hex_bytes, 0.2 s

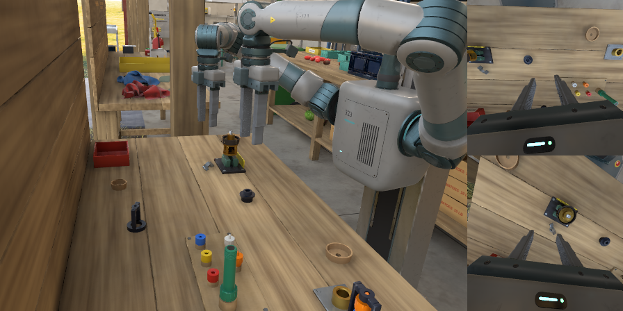R -70 339 1179, 0 100 0, 58 0 -82, 60. L 54 274 843, 0 100 0, 43 0 -90, 50. Base. Camera 494, 2 36 93, 100 -5 0

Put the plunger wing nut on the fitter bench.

7B68CA9138087EFBB78887FF8058018008008009CC800800800
